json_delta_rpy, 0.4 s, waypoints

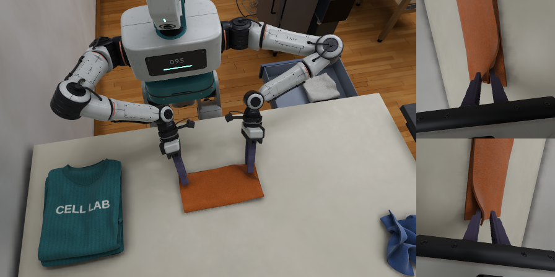R 468 -45 840, 69 13 -71, 72 -1 69, 22. L 467 202 839, 68 -15 -72, -72 1 -69, 22. Base. Camera 843 -6 1871, -45 7 -89, 18 98 -2

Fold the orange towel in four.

{"right": {"position": {"x": -44.2, "y": -8.0, "z": 19.3}, "rotation": {"roll": -0.5, "pitch": 14.8, "yaw": -0.1}}, "left": {"position": {"x": -47.8, "y": 41.4, "z": 12.7}, "rotation": {"roll": 0.2, "pitch": 9.6, "yaw": 0.0}}}
